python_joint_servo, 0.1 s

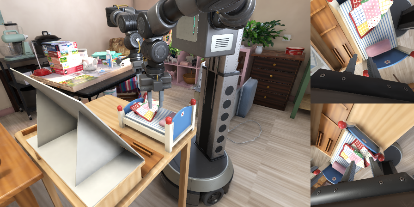R joints 90 -1 -97 103 -70 -3 21, 413 72 183, -3 23 -97, -14 -96 -23, 41. L joints 106 45 -120 128 -65 -2 72, 412 283 181, 0 -6 -100, -99 13 0, 30. Torso joints 724. Base. Camera 610 848 491, -29 -84 -46, -94 34 -3
right.servo_j([1.576, -0.010, -1.687, 1.797, -1.219, -0.048, 0.363])
right.gripper.move(0.041)
left.servo_j([1.846, 0.783, -2.092, 2.238, -1.140, -0.029, 1.265])
left.gripper.move(0.030)
torso.move(0.724)
base.move(0.000, 0.000, 0.000)

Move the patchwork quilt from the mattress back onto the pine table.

right.servo_j([1.593, -0.043, -1.732, 1.825, -1.217, -0.073, 0.598])
left.servo_j([1.812, 0.753, -2.090, 2.229, -1.113, -0.053, 1.116])
torso.move(0.725)
base.move(0.000, 0.000, -0.001)
